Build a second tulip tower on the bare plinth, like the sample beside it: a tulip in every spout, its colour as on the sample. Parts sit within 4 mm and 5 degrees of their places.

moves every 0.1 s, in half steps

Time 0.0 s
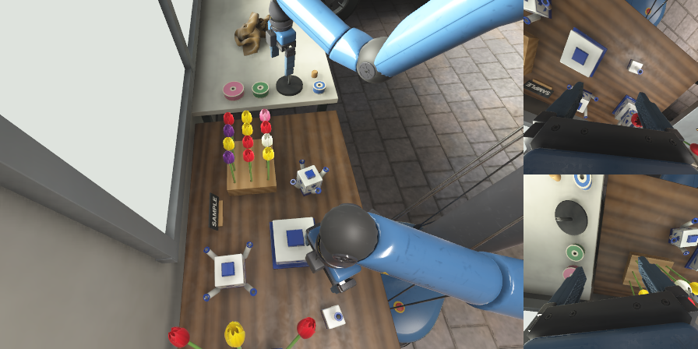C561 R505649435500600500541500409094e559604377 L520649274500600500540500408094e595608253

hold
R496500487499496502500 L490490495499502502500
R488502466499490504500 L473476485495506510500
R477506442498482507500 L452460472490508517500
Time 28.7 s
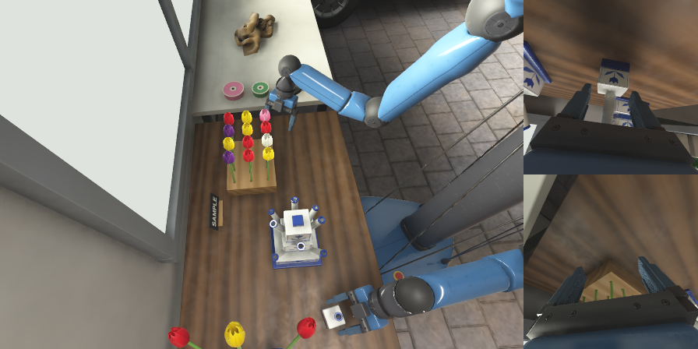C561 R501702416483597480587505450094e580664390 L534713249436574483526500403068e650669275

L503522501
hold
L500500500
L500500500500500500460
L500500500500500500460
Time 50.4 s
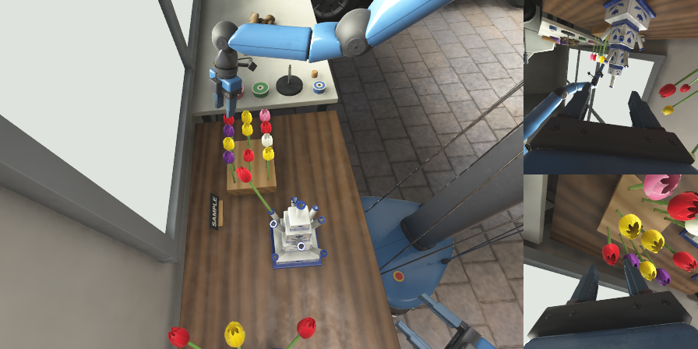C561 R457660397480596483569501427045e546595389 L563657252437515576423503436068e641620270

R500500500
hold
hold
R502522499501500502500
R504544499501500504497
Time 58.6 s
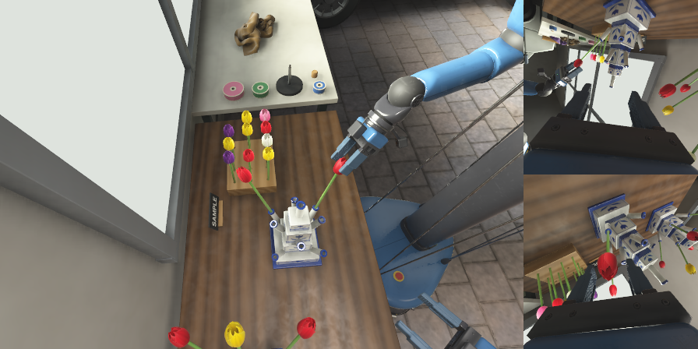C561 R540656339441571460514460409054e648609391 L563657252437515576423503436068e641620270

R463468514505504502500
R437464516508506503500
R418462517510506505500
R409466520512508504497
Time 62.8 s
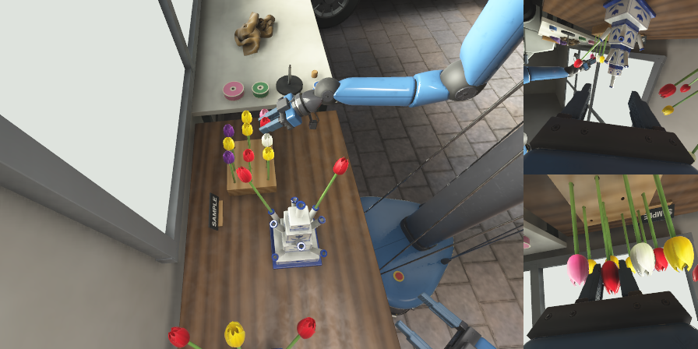C561 R486666386416554496505500400030e613620374 L563657252437515576423503436068e641620270

R499426498
R495414491507498495500
R486406486514494492497
R479402478520492490500
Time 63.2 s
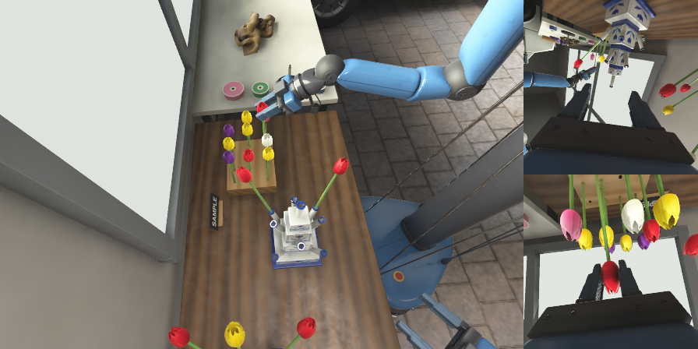C561 R485647383418557497508507401029e613620375 L563657252437515576423503436068e641620270

R476404471522492489500
R475406463524490489500
R474408456523490487500
R473414448520488486500
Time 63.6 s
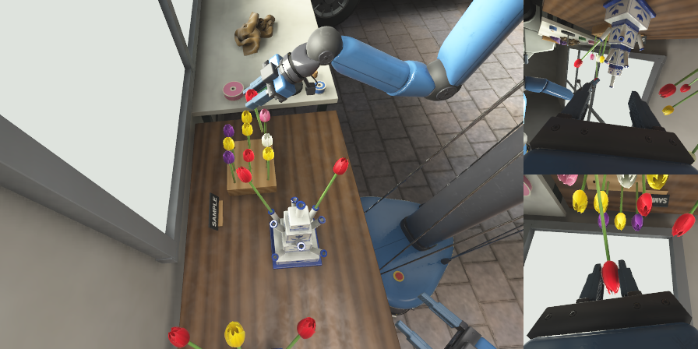C561 R479626375423564502517523404029e600620375 L563657252437515576423503436068e641620270

R472420440519488484500
R471428432518488485500
R471438421515486483500
R472452412511486483500
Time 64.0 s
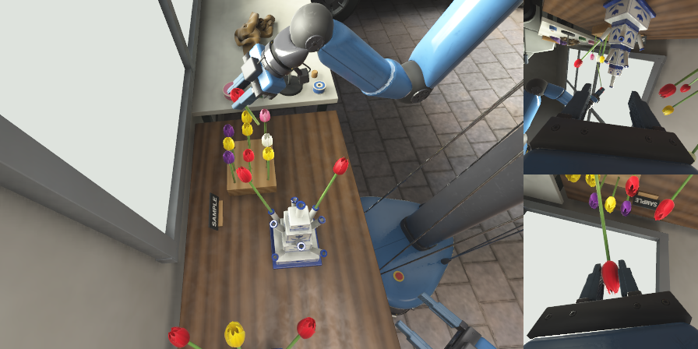C561 R473611359431573504529533410029e580616370 L563657252437515576423503436068e641620270

R475462402507486484500
R477474397504486483500
R479484397502486484500
R482496393499486486500
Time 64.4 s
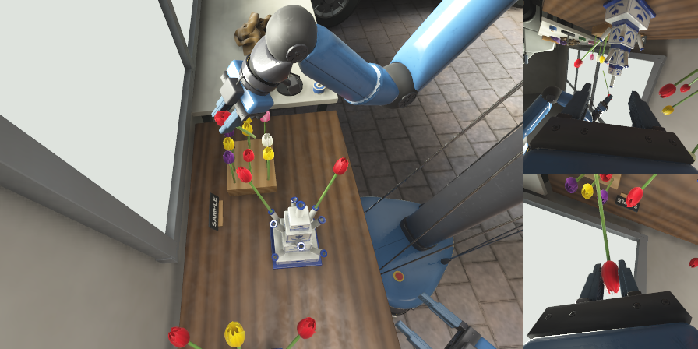C561 R468606336440580500542531415029e564608360 L563657252437515576423503436068e641620270

R484504393496488484500
R486512392494488485500
R488518393495488487500
R491524394493488488500
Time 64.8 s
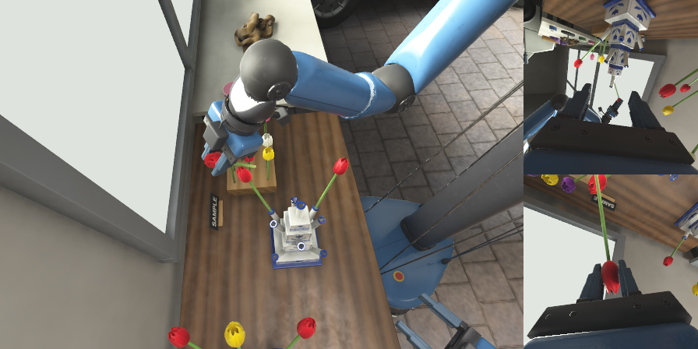C561 R466610312450586492553523418029e557600350 L563657252437515576424503436068e641620270

R494530395493490488500
R496538396491490488500
R500544399492490490500
R504552404492490490500
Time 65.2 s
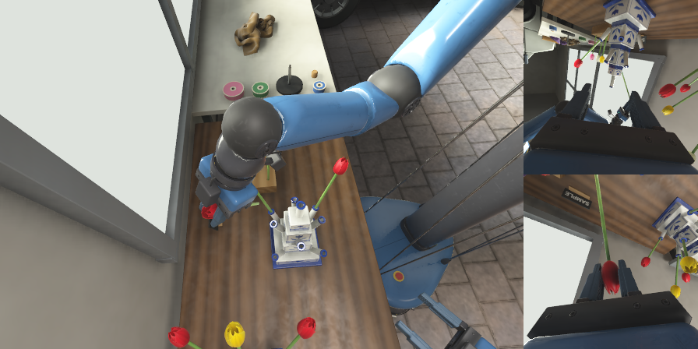C561 R465619289459590485560514422029e553593341 L563657252437515576424503436068e641620270

R507558407493490492500
R511564412495490493500
R516568419495490493500
R519574426493492494500
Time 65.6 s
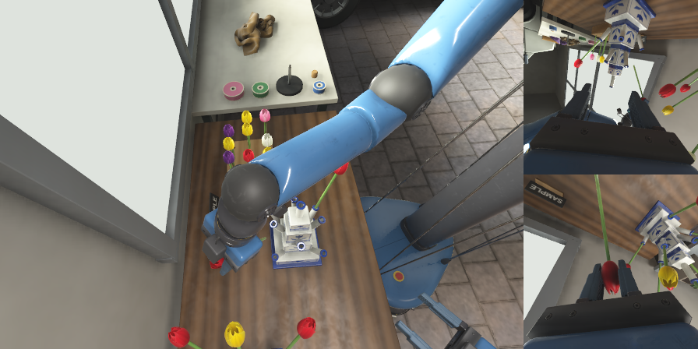C561 R468633270466592479566508426029e551586332 L563657252437515576423503436068e641620270

R520576436494492496500
R518564459
R515548479497496499500
R510528492
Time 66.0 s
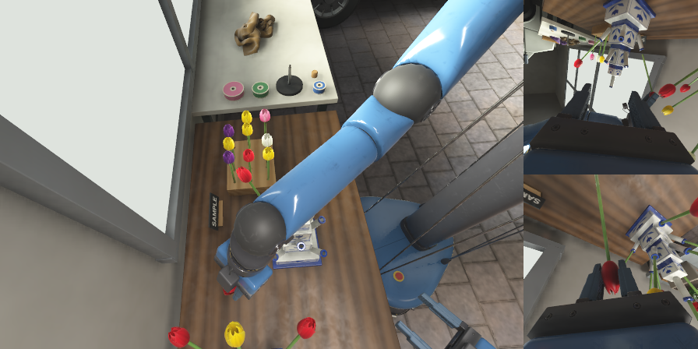C561 R472646262469592476569505428029e551582328 L563657252437515576423503436068e641620270

hold
hold
hold
hold
hold
